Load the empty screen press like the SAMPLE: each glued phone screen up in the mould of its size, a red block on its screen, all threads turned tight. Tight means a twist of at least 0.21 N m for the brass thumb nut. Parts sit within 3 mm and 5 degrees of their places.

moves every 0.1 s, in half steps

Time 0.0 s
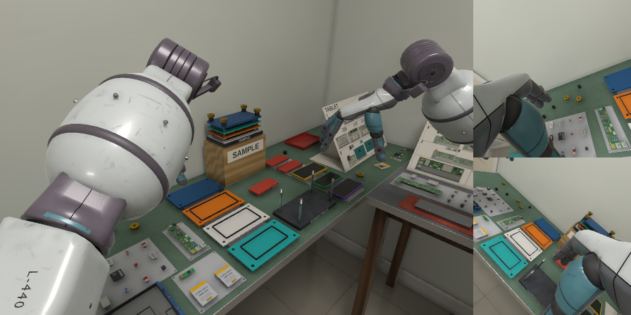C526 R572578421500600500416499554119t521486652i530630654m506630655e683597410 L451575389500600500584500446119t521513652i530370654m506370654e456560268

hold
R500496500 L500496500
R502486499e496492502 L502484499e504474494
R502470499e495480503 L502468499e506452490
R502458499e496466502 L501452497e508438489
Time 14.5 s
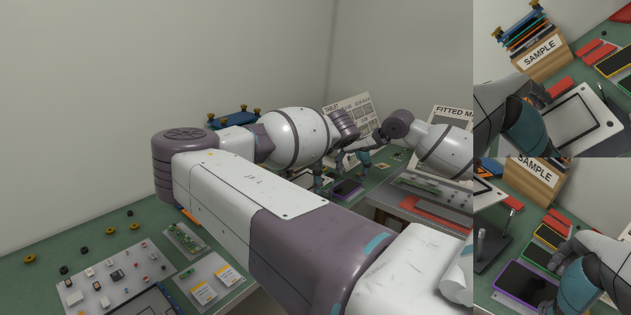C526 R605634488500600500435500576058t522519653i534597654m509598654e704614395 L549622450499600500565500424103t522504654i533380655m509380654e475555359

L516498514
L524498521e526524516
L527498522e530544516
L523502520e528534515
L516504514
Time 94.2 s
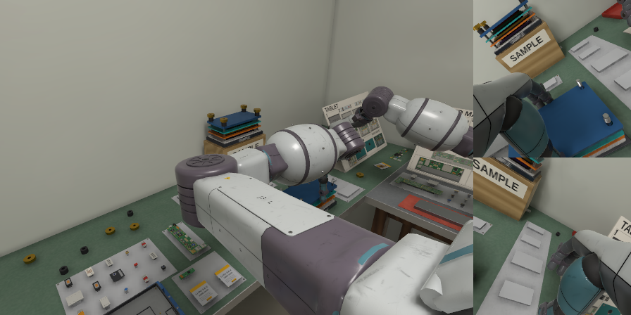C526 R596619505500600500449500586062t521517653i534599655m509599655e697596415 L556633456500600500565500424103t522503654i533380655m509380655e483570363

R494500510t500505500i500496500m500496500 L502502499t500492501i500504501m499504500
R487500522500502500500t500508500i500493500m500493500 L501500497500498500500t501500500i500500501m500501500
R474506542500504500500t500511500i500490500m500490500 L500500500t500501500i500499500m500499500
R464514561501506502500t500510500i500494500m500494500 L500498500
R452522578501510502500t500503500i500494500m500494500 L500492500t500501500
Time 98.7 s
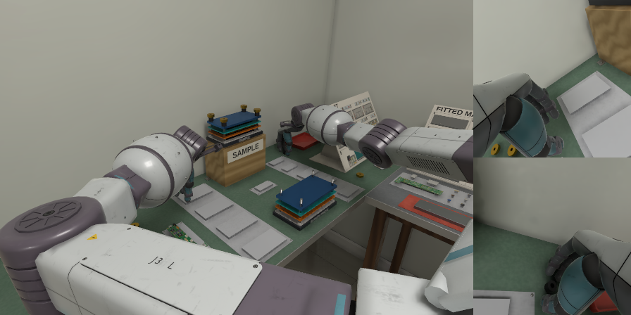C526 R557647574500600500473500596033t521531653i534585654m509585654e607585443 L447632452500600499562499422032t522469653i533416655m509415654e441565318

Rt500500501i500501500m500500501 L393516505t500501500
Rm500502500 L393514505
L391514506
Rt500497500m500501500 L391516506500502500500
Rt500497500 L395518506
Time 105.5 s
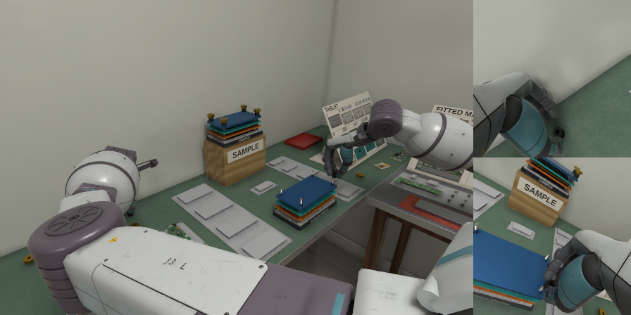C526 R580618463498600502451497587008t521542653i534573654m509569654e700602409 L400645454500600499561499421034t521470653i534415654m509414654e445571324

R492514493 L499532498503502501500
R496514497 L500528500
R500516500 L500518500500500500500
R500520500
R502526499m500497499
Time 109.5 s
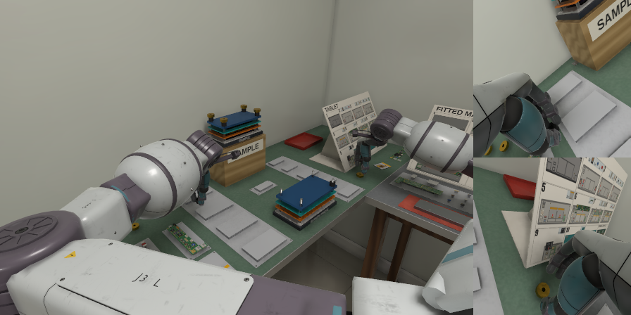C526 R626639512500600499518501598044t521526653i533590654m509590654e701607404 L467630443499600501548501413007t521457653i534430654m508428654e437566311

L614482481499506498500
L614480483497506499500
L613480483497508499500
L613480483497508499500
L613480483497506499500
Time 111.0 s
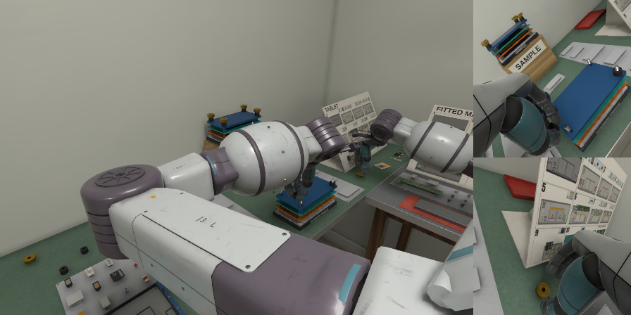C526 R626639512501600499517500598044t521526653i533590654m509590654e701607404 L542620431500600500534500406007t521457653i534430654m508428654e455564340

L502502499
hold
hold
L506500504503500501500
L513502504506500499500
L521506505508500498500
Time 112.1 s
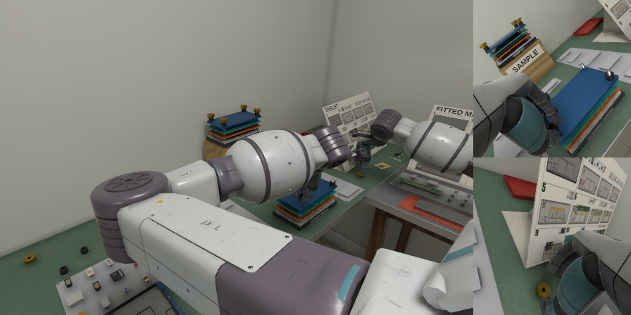C526 R626639512500600499517500598044t521526653i533590654m509590654e701607404 L546623433501600506534505406007t521458653i534431654m508429653e457568341

L498516501
L500522500
L500524500
L500522500
L500512500
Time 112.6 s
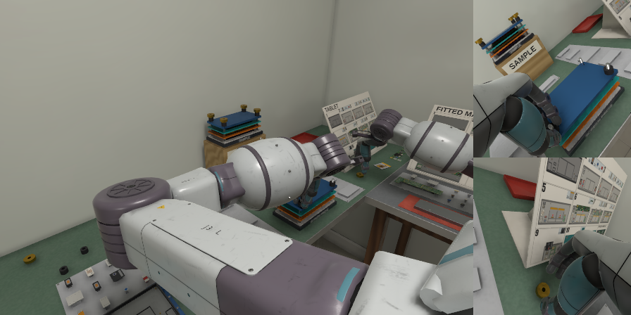C526 R626639512500600499517500598044t521526653i533590654m509590654e701607404 L546629433501600506534505406007t521458653i534431654m508429653e457571341

hold
Lt502484495m500506498
hold
Lt501488496i498507497m500504498
Lt500496499i499502499m500502499
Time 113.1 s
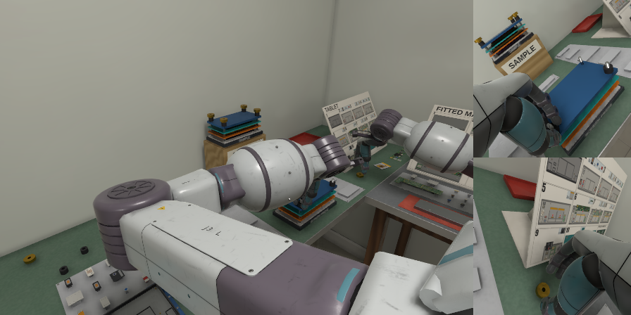C526 R626639512500600499517500598044t521526653i533590654m509590654e701607404 L546629433501600506534505406008t520458653i534431654m509428654e457571340

Lt500501500i500499500m500500499
hold
Lt500501500m500499500
Li500499500m500499500
L500498500t500503500i500497500m500497500
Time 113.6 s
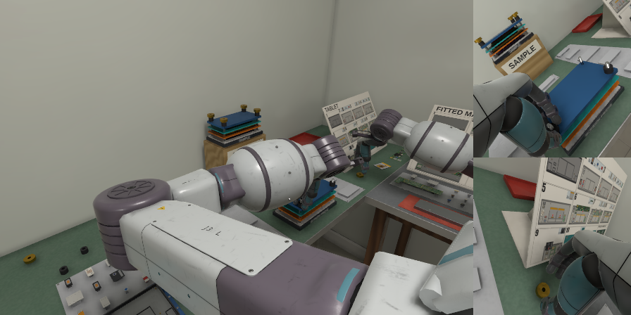C526 R626639512500600499517500598044t521526653i533590654m509590654e701607404 L546629433501600506534505406011t520460653i534429655m509427654e457571340

L500488500t501507500i500490500m500492500
L500476500t501510500i500486500m500489501
L500460500t501507500
L497452499500498500500t500503500e499482503
L480460497500496500500i500499500
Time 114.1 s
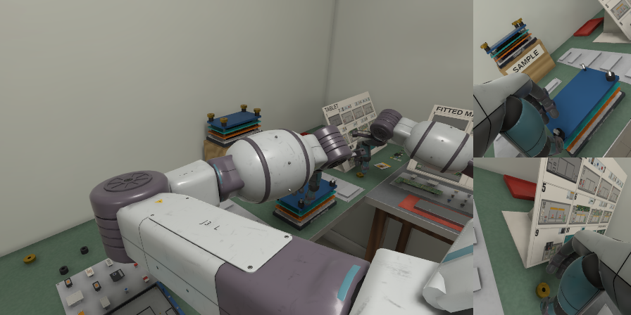C526 R626639512500600500517500598044t521526653i533590654m509590654e701607404 L546621433501600506535505406034t521469653i534415655m509415655e457567341

L459476494498494501500
L432488490498492501500
L411494487498490501500
L395500483499490498500
L391504483499492498500
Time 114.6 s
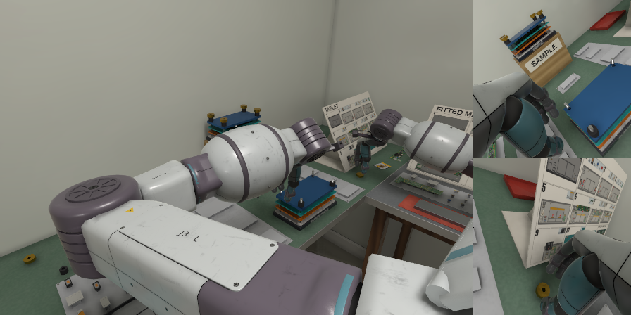C526 R626639512500600499517500598044t521526653i533590654m509590654e701607404 L527618430501600505542505409034t521469653i534415655m509415655e447564329

L391508483498492501500
L389508484498492501500
L390512486500492500500
L390514486500492500500
L389516484498490501500
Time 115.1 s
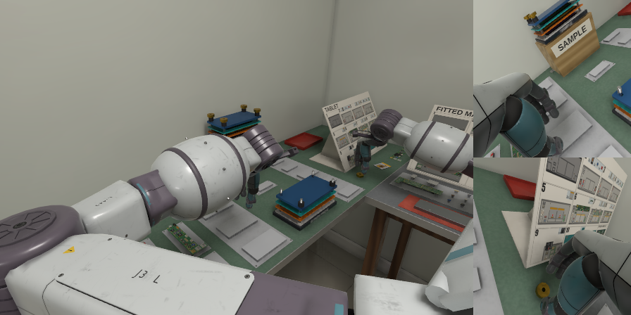C526 R626639512500600499517500598044t521526653i533590654m509590654e701607404 L498621426501600505548504412034t521469653i534415655m509415655e436564310

L389514484498490501500
L392516485500492500500
L391518488500492500500
L391520488500492500500
L391518488498490501500
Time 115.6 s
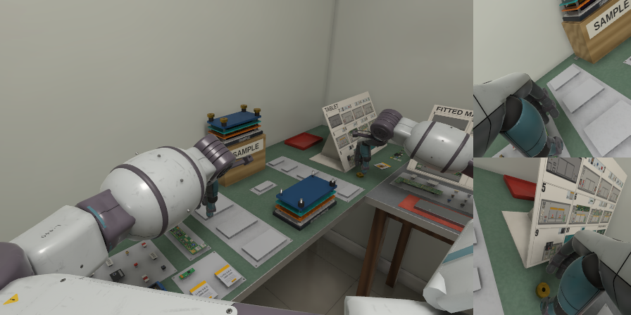C526 R626639512500600500517500598044t521526653i533590654m509590654e701607404 L472625423500600504554503416034t521469653i534415655m509415655e431564294

L390518486498490501500
L390520486500492500500
L392522485500492500500
L392520485500490500500
L391518488500490500500
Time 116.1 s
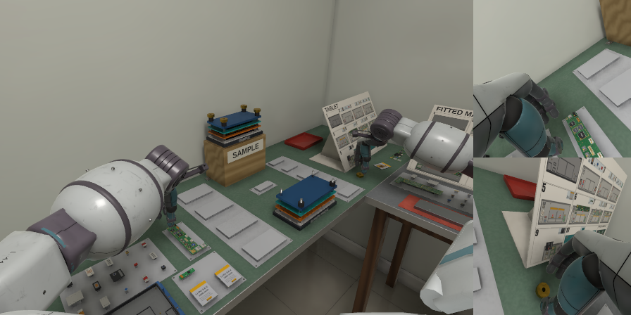C526 R626639511500600499517500598044t521526653i533590654m509590654e701607404 L443630419501600502561501420034t521469653i534415655m509415655e429565284

L391518488500492500500e495494478
L390518486499492503500
L390514486499490503500
L392516485500490500500
L390516486500492500500
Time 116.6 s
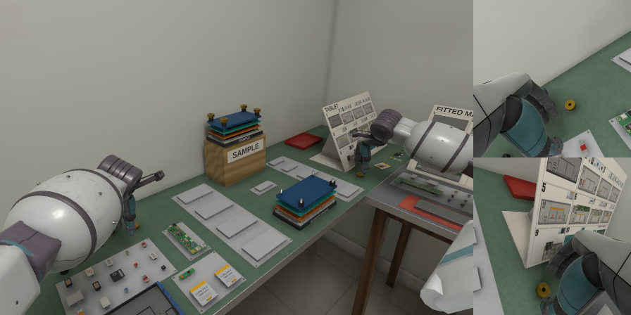C526 R626639512500600500517500598044t521526653i533590654m509590654e701607404 L411635415501600501568500426034t521469653i534415655m509415655e428565280

L390516486501490502500
L393516487501490502500
L405518490499492503500
L421520490498492501500
L445518494
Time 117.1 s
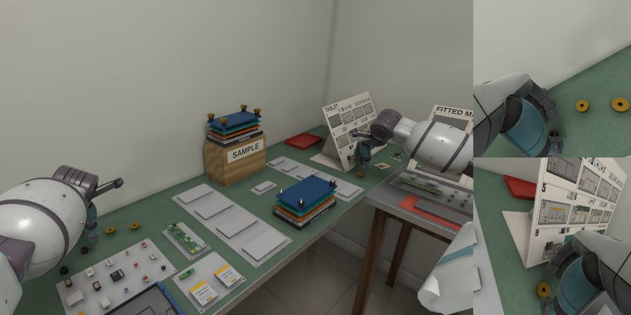C526 R626639512501600500517500598044t521526653i533590654m509590654e701607404 L384640412501600500573499432034t521469653i534415655m509415655e428567282

L466514495501496502500
hold
L497502499501498502500
hold
hold
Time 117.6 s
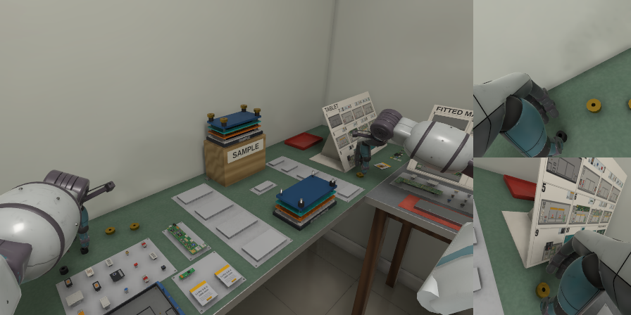C526 R626639512500600500517500598044t521526653i533590654m509590654e701607404 L380642411500600500574500433034t521469653i534415655m509415655e429567283

L502510499
L501520497
L500530496
L500532496
L501532497
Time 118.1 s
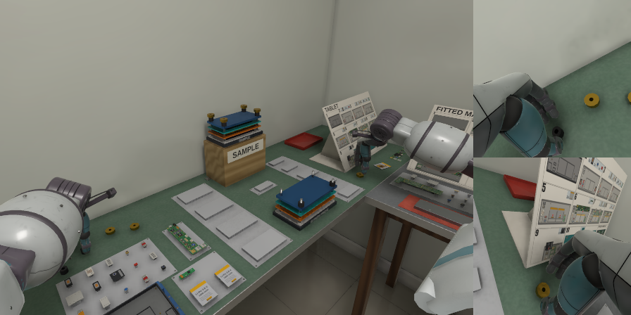C526 R626639512500600499517500598044t521526653i533590654m509590654e701607404 L380647410500600500574500433034t521469653i534415655m509415655e429570283

L502524499
L501512502
hold
L500502500
Lt501500500
Lt501498500i500502500m500502500
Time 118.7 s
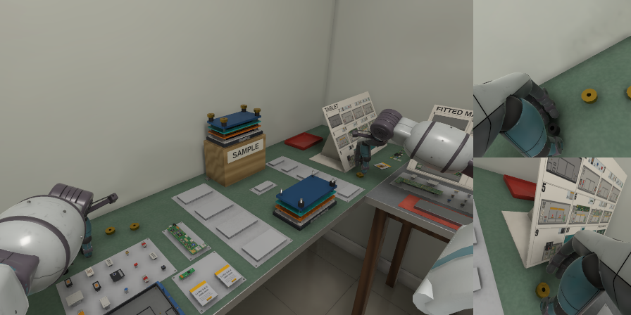C526 R626639512500600499517500598044t521526653i533590654m509590654e701607404 L380650410500600500574500433034t521469653i534415655m509415655e429571283

Lt501495500i500505500m500505500
L500502500500498500500i500505500
Lt500495500i500505500m501505500
Lt500495500i500505500m501505500
Li500505500m500505500
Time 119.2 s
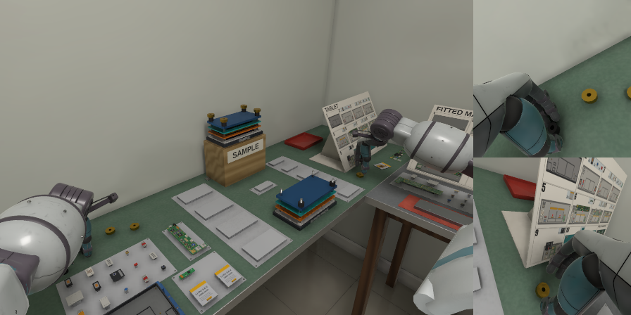C526 R626639511500600499517500598044t521526653i533590654m509590654e701607404 L380650410500600500575500434022t521465654i534423655m509423655e429571283

Lt500494500i500506500m500505500
L498504501t500494500i500506500m500505500
Lt500493500m500505500
Lt500492500m500503500
Lt500494498i499502499m500502499
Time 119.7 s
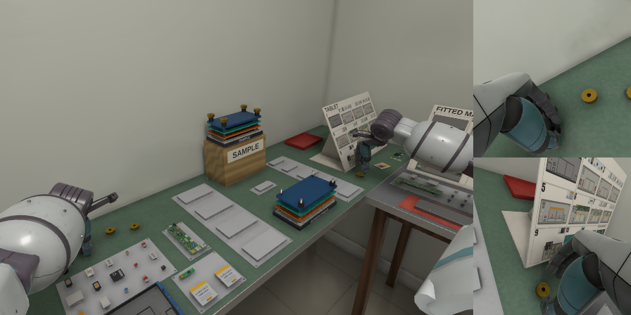C526 R626639511500600500517500598044t521526653i533590654m509590654e701607404 L380650410500600500575500434012t521461655i534429655m509429655e429571283

Lt501488496i499505498m499504498
L498502501t502484495i499507498m499506497
L498490501t502483495i499508498m499507497
L501478502t502483495i498509497m500507497
L509466504500502500500i497510496
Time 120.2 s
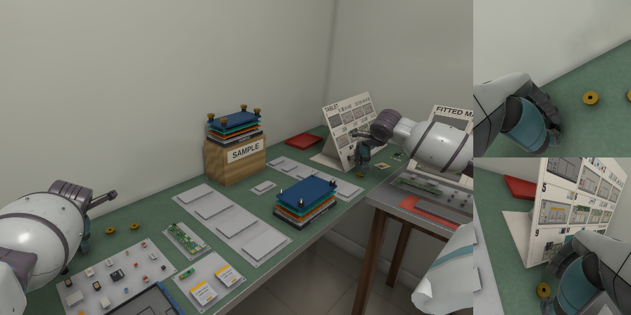C526 R626639512500600499517500598044t521526653i533590654m509590654e701607404 L380647410500600500575500434007t521458653i534430655m509430654e429570283

L522466509500506500500t502485495
L547468517500508500500
L573474526498508501500
L591474535498510501500e499484512
L602476538500510500500e500486518
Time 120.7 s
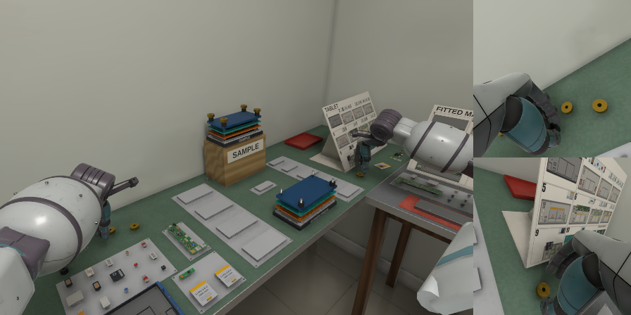C526 R626639512501600499517500598044t521526653i533590654m509590654e701607404 L397639417499600500570501428007t521458653i533430655m509431654e429567283

L607478540499510498500e503490523
L607480540499510498500
L606482541500510500500
L606484541500510500500
L607484540499510498500
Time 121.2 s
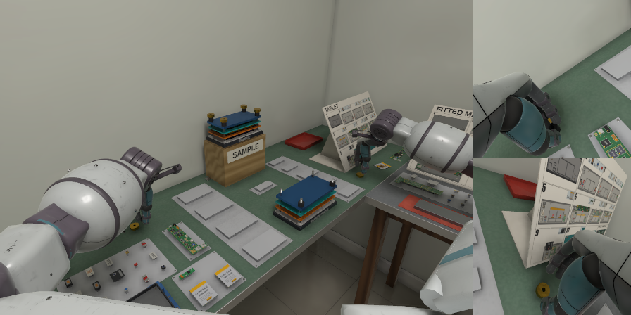C526 R626639512501600499517500598044t521526653i533590654m509590654e701607404 L423635426499600500564501423007t521458653i533430655m509431654e430565291

L607484540499508498500
L607486540499508498500
L607484540500510500500
L606484541500510500500
L606484541500510500500
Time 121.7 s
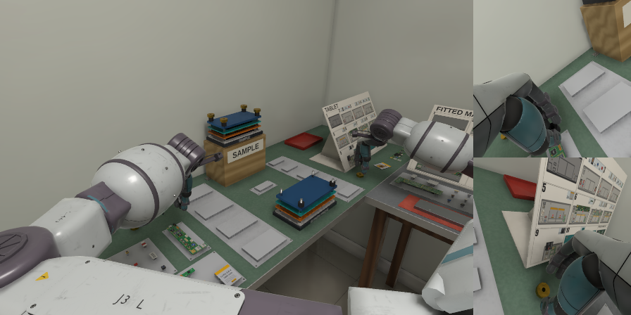C526 R626639512501600499517500598044t521526653i533590654m509590654e701607404 L451630437499600500557501418007t521458653i533430655m509431654e434565303

L608486542499510498500
L608486542499508498500e528490564
L607486540500508500500
L607484540500510500500
L607488540500510500500
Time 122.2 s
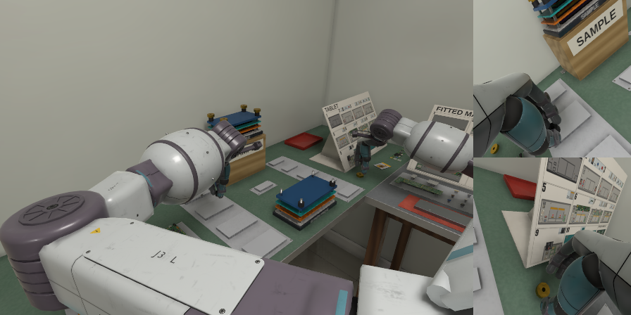C526 R626639511501600499517500598044t521526653i533590654m509590654e701607404 L483626449500600500549500413007t521458653i533430655m509431654e441564320

L606486541500510500500
L607486540500510500500
L609488539500510500500
L609486539500510500500
L607486540502510499500
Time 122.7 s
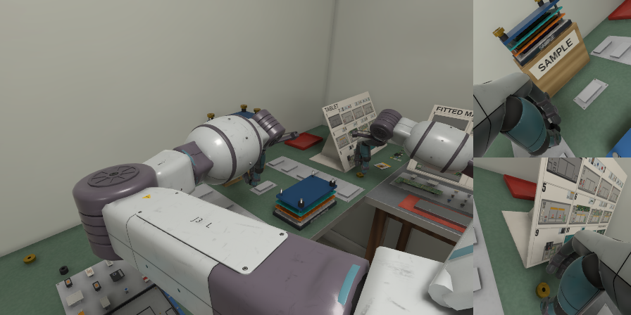C526 R626639512501600499517500598044t521526653i533590654m509590654e701607404 L511623459500600500541500409007t521458653i533430655m509431654e453563338

L607486538502508499500
L607488538500508500500
L608488537500510500500
L608490537500512500500
L610492536502512499500
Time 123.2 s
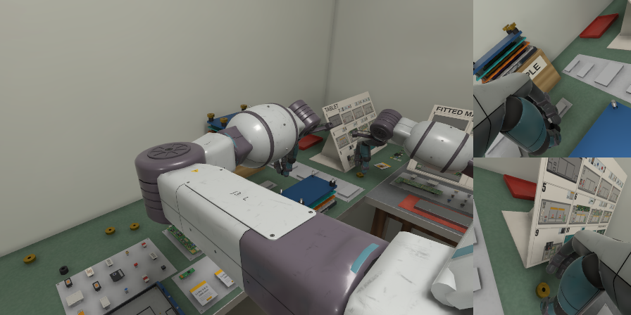C526 R626639512501600499517500598044t521526653i533590654m509590654e701607404 L540619469500600500533500406007t521458653i533430655m509431654e470561355

L608494537502510499500e573504555
L598500534502510499500e569508548
L583504527502508499500t501484495i498510496e559508537
L556504519503506501500
L532508511500504500500
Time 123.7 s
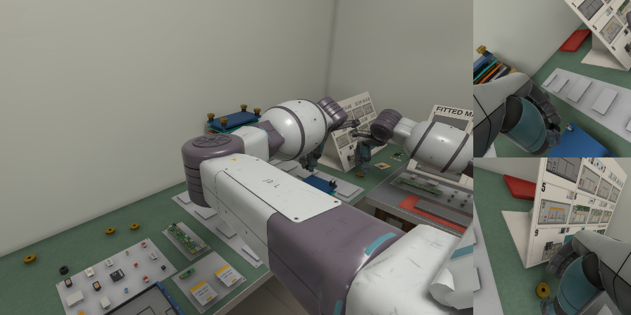C526 R626639512501600499517500598044t521526653i533590654m509590654e701607404 L561620476500600500526500403007t521458653i533430654m509430654e486562366

L512506505
L505502502502502499500
L500500500
hold
hold
hold
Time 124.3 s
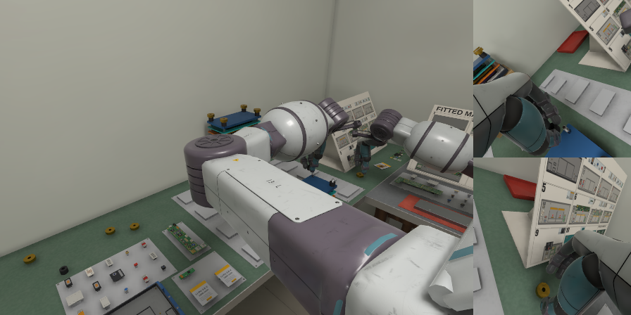C526 R626639512500600499517500598044t521526653i533590654m509590654e701607404 L562620477500600501525501403007t521458653i533430654m509430654e488562367

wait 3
L509500500503500501500
L517502503506500499500
L520506503508500498500
L513512504506498499500
L507514501504498500500
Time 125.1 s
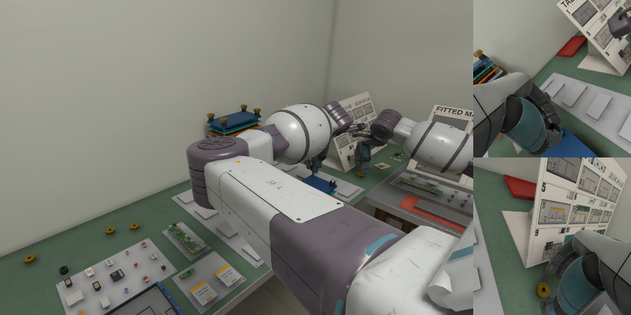C526 R626639512500600499517500598044t521526653i533590654m509590654e701607404 L566622478501600505525505403007t521458653i533430654m509430654e489564367

L503514501
L500518500
L500522500
L499526498
L500526500
